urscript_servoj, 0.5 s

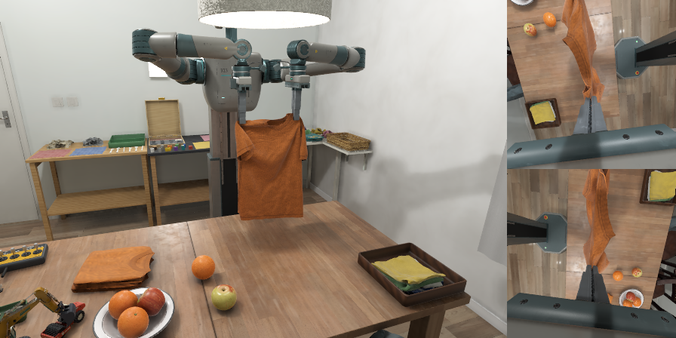R joints 105 26 -96 109 102 -86 -6, 547 -73 508, 0 0 -100, 100 -4 0, 2. L joints 99 37 -87 113 99 -94 -11, 544 155 511, 0 0 -100, -100 -4 0, 3. Torso joints 918. Base. Camera 1723 -375 712, -91 27 -32, 28 96 0
servoj([1.8286, 0.4619, -1.6726, 1.8972, 1.7871, -1.5094, -0.1119]) # right
rq_move(250) # right
servoj([1.7239, 0.6504, -1.5227, 1.9772, 1.7300, -1.6489, -0.1945]) # left
rq_move(250) # left
set_torso([0.918])
set_base([0.000, 0.000, 0.0000])

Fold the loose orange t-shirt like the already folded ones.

servoj([1.8611, 0.4713, -1.7009, 1.9459, 1.8065, -1.4804, 0.1969]) # right
rq_move(255) # right
servoj([1.7509, 0.6688, -1.5473, 2.0229, 1.7506, -1.6276, -0.0067]) # left
rq_move(248) # left
set_torso([0.916])
set_base([0.000, 0.000, -0.0001])
